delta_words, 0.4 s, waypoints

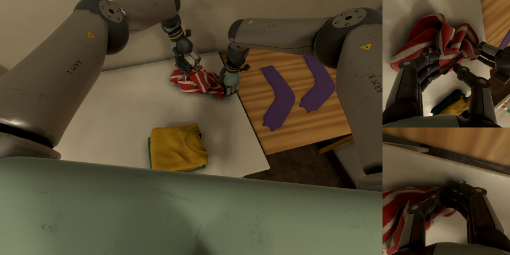R 162 651 502, -2 100 -2, 52 0 -85, 1, tips 0 -9 142, 23 9 145, 0 10 145, -23 10 145. L 3 575 574, 38 91 -18, 82 -42 -38, 26, tips 0 22 145, 23 -21 146, 0 -21 146, -23 -21 146. Base. Head 6 64. Camera 1488, 0 90 43, 100 0 0

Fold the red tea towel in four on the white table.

R down 3 tipaway 0 open 7t500495502i500503502m500502502r500503501 L right 1 down 5 away 1 open 1t500500500i500500500m500501500r500500500 B500500500
